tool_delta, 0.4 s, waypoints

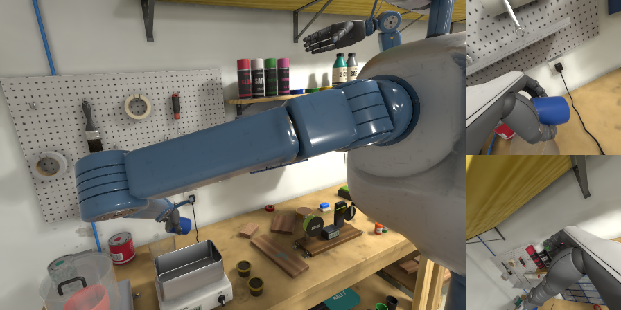R 391 -174 1129, -88 35 -32, -39 -16 91, 136, tips 21 -15 175, 30 148 177, 6 149 178, -18 150 173, -40 147 146. L -303 580 965, 10 94 32, 41 26 -88, 69, tips 22 -19 177, 34 -110 178, 9 -108 178, -14 -61 79, -31 -59 72. Camera 1677, -2 27 96, 100 7 0

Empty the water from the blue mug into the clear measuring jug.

R500499499500500500500 L492499498508518494486t502472496i498514498m500513497r500500500l501500501
